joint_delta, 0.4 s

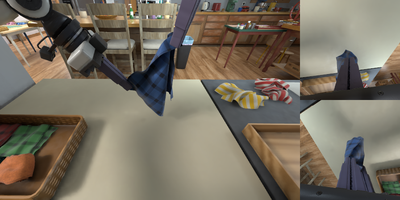R joints 148 22 -108 85 -50 85 -1, 452 -63 1104, 33 14 -93, -83 52 -21, 2. L joints 124 45 -106 102 125 -60 152, 484 74 961, 20 -54 -82, 97 20 10, 2. Torso joints 195. Base. Head 0 40. Camera 155 0 1174, 77 0 -64, 0 -100 0

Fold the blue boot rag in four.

R470584526567494452425498 L545499504495491420492498 B500500500
